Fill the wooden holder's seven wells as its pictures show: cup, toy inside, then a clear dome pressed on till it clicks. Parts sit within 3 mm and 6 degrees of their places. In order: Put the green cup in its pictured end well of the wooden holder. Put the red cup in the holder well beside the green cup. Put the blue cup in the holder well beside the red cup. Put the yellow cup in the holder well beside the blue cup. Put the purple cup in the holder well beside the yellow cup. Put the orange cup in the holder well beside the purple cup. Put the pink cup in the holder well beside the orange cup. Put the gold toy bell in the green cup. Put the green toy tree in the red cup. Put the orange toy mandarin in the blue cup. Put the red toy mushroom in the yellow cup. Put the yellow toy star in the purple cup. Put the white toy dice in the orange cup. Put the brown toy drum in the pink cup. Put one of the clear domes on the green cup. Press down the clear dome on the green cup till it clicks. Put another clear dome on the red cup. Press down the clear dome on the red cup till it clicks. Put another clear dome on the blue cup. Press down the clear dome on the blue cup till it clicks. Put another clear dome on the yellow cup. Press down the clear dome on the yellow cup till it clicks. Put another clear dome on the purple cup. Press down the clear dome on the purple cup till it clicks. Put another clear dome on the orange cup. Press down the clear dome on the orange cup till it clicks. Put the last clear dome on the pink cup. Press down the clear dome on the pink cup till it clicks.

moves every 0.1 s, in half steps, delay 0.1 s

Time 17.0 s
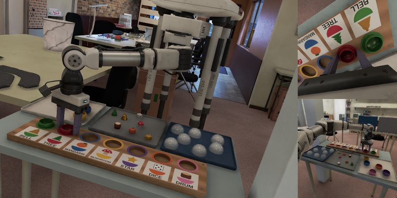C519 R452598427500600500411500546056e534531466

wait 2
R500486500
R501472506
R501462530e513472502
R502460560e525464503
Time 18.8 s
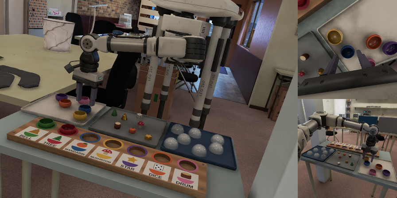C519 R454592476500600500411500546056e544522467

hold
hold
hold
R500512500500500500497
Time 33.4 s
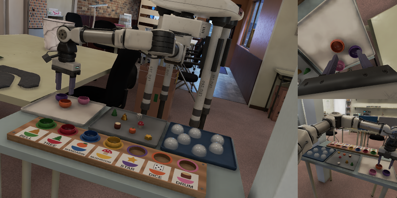C519 R427591493501600500411501546059e516521470

R482514522
R493510507
hold
hold
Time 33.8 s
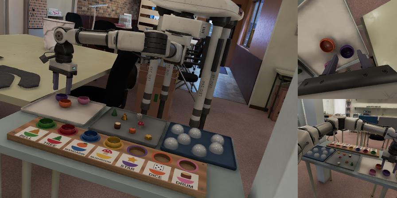C519 R423593497501600500411501546059e510523472

hold
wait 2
R500512500500500500497
R500524500500500500496
R500528500
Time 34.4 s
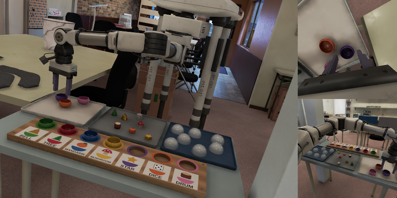C519 R424595497501600500411501546059e510524472

R501522498
R500516500e500500500
R500510500
R500504500
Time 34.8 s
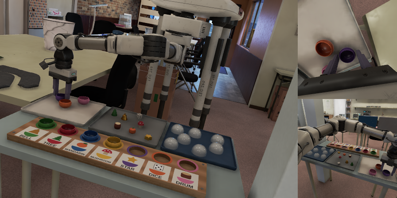C519 R424599497501600500411500546055e510526471

hold
R500500500500500500497
R500500500500500500496
hold
hold
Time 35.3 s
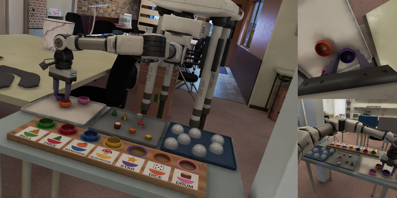C519 R424599497501600500411501546051e510526472

R500500500500500500497
hold
hold
R500500500500500500497
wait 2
R500486500
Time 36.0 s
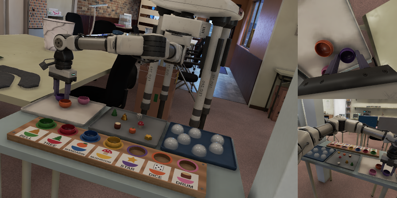C519 R424599497501600500411501546048e510526472

R504468498
R520454482
R538448463
R558460445e568474486
